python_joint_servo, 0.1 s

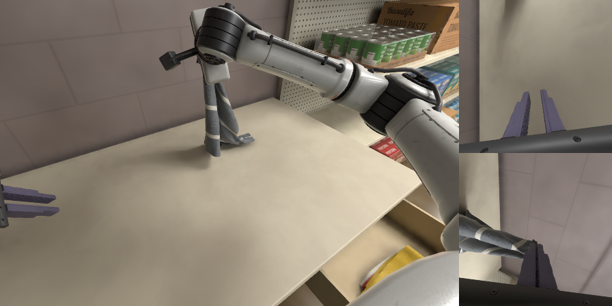R joints 87 46 -70 100 27 -81 -31, 690 -307 1179, 89 -30 -36, 38 1 93, 2. L joints 55 25 -37 78 57 -79 -65, 654 135 920, 41 -40 -82, -90 -2 -44, 22. Torso joints 357. Base. Head -32 38. Camera 143 -46 1339, 67 -42 -62, -53 -85 0
right.servo_j([1.523, 0.799, -1.219, 1.751, 0.470, -1.422, -0.535])
right.gripper.move(0.002)
left.servo_j([0.956, 0.435, -0.646, 1.355, 0.995, -1.372, -1.134])
left.gripper.move(0.022)
torso.move(0.357)
base.move(0.000, 0.000, 0.000)
head.move(-0.560, 0.664)

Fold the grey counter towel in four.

right.servo_j([1.557, 0.782, -1.201, 1.789, 0.489, -1.466, -0.534])
right.gripper.move(0.000)
left.servo_j([0.949, 0.435, -0.647, 1.352, 0.993, -1.364, -1.137])
torso.move(0.361)
head.move(-0.562, 0.664)
